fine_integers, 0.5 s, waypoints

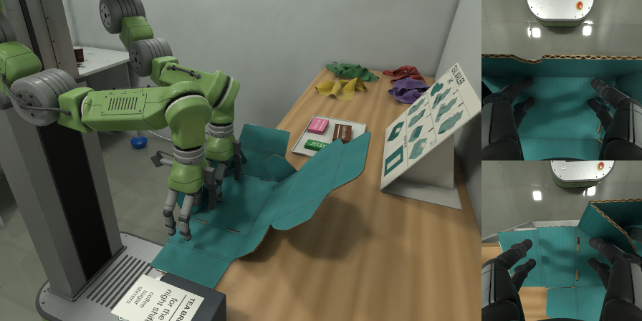R 480 -153 842, -1 0 -100, 1 100 0, 88, tips 18 -53 147, 18 51 147, -18 53 147, -18 -53 147. L 469 16 817, 1 0 -100, 1 100 0, 89, tips 19 53 146, 18 -52 147, -18 -53 147, -18 53 146. Base. Camera 783 -632 1317, -32 80 -51, 92 39 2
47968,-15346,84235,-178,-31338,12,8780,1839,-5323,14675,1842,5057,14682,-1842,5283,14676,-1842,-5303,14664,46914,1604,81730,222,31340,-77,8922,1854,5293,14637,1842,-5229,14705,-1842,-5343,14701,-1842,5348,14644,0,0,0

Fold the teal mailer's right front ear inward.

46955,-12685,83296,-196,-31376,-19,9309,1839,-5338,14673,1842,5534,14645,-1842,5384,14676,-1842,-5273,14739,46722,1670,81166,235,31419,31,9285,1860,5345,14629,1842,-5616,14662,-1842,-5380,14653,-1842,5054,14723,1,-3,0
